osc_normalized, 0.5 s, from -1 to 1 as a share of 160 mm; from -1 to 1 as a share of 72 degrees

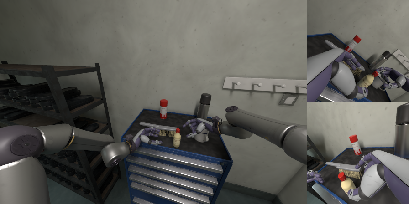R 583 -87 1075, -10 78 -62, 99 14 1, 36, tips 16 11 137, 26 91 139, 6 36 99, -11 30 88. L 508 75 1069, 29 -94 -21, -96 -29 -1, 65, tips 16 -11 137, 26 -92 138, 6 -92 138, -15 -92 134. Camera 61 17 1480, 90 17 -40, 19 -98 0

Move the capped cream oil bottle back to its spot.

[-0.007, 0.040, -0.089, 0.005, 0.005, 0.000, 0.31, 0.000, 0.000, 0.000, 0.000, 0.000, 0.000, 0.000, 0.000, 0.000, 0.000, 0.000, 0.000, 0.000, 0.000, 0.000, 0.000, 0.000, 0.000, -0.22, 0.000, 0.000, 0.000, 0.000, 0.000, 0.000, 0.000, 0.000, 0.000, 0.000, 0.000, 0.000]
